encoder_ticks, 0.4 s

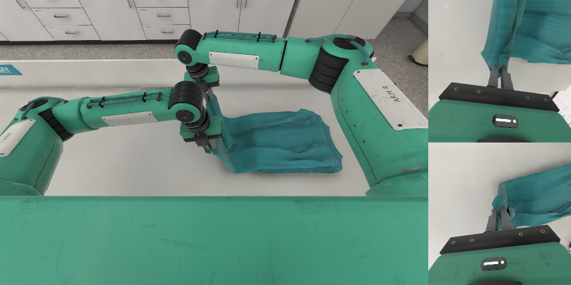R joints 84 7 -94 78 80 -97 72, 604 19 984, 0 -24 -97, 0 -97 24, 8. L joints 63 29 -78 126 69 -88 93, 402 13 985, 0 -24 -97, 1 -97 24, 7. Torso joints 717. Base. Head 0 60. Camera 123 3 1491, 49 0 -87, 0 -100 0
2998,2123,974,2938,2959,945,2867,8,2765,2374,1160,3480,2830,1043,3103,7,717,0,0,2048,2049,2732

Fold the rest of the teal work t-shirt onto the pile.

3016,2190,1012,3004,2983,951,2863,7,2819,2296,1167,3450,2879,964,3153,7,718,0,0,2048,2048,2730
